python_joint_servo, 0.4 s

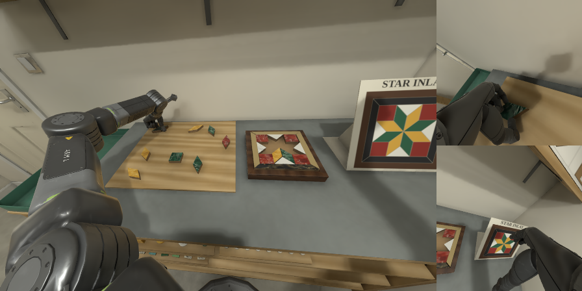R joints 133 18 -83 57 -95 95 -142, 600 -116 1229, 0 0 -100, 100 0 0, 96, tips 15 -12 123, 21 106 124, 4 106 125, -13 107 122, -28 104 102. L joints 116 74 -121 64 63 -74 84, 460 724 853, 0 0 -100, -4 -100 0, 19, tips 17 -22 106, 17 -69 108, 6 -44 74, -10 -40 66, -21 -39 60. Torso joints 200. Base. Head 36 35. Camera 134 54 1292, 58 48 -66, 58 -81 -8
right.servo_j([2.321, 0.314, -1.444, 0.990, -1.660, 1.652, -2.471])
right.gripper.move(0.096)
right.move_thumb(0.015, -0.012, 0.123)
right.move_index(0.021, 0.106, 0.124)
right.move_middle(0.004, 0.106, 0.125)
right.move_ring(-0.013, 0.107, 0.122)
right.move_little(-0.028, 0.104, 0.102)
left.servo_j([2.029, 1.297, -2.105, 1.115, 1.095, -1.286, 1.461])
left.gripper.move(0.019)
left.move_thumb(0.017, -0.022, 0.106)
left.move_index(0.017, -0.069, 0.108)
left.move_middle(0.006, -0.044, 0.074)
left.move_ring(-0.010, -0.040, 0.066)
left.move_little(-0.021, -0.039, 0.060)
torso.move(0.200)
base.move(0.000, 0.000, 0.000)
head.move(0.627, 0.610)

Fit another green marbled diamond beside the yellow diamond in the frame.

left.servo_j([2.030, 1.297, -2.105, 1.114, 1.095, -1.287, 1.459])
left.gripper.move(0.003)
left.move_thumb(0.017, -0.029, 0.104)
left.move_index(0.019, -0.060, 0.104)
left.move_middle(0.006, -0.044, 0.071)
left.move_ring(-0.010, -0.040, 0.063)
left.move_little(-0.021, -0.039, 0.057)
